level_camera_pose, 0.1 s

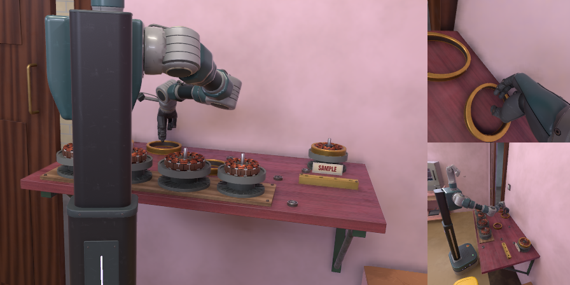R -182 427 1781, 0 100 -1, -14 0 99, 24, tips 15 28 124, 23 67 125, 6 66 125, -10 40 66, -21 39 59. Base. Camera 478, 1 24 97, 100 -4 0
R454607695500600499486500599024t500500500i500500500m500500500r500500500l500500500 B500500500

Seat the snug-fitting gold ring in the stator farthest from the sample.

R457607685499600499486501599024i500499500r500500501
